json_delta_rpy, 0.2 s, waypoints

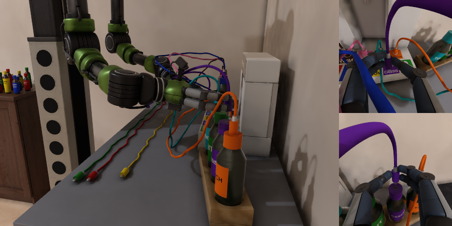R 531 -464 247, 97 -24 -10, -23 -97 8, 11, tips 0 -15 145, 12 13 146, -12 14 147. L 475 -102 167, 85 -31 -42, -32 -95 6, 10, tips 0 -1 144, 12 -28 146, -12 -29 147. Base. Camera 483 -1061 396, -13 95 -29, 99 13 0

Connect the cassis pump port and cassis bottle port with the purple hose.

{"right": {"position": {"x": 0.1, "y": -0.3, "z": -0.1}, "grip": 0.00, "thumb": {"thumb_x": 0.0, "thumb_y": 7.2, "thumb_z": -2.4}, "index": {"index_x": 0.0, "index_y": -5.3, "index_z": -2.1}, "middle": {"middle_x": 0.0, "middle_y": -7.3, "middle_z": -2.3}}, "left": {"position": {"x": -13.1, "y": 8.7, "z": 6.6}, "rotation": {"roll": -0.8, "pitch": 7.7, "yaw": 1.7}, "grip": 0.00, "thumb": {"thumb_x": 0.0, "thumb_y": -11.3, "thumb_z": -6.4}, "index": {"index_x": 0.0, "index_y": 11.9, "index_z": -2.9}, "middle": {"middle_x": 0.0, "middle_y": 11.8, "middle_z": -2.9}}, "base": {"forward": -0.5, "left": -0.1, "turn_left": 0.0}}
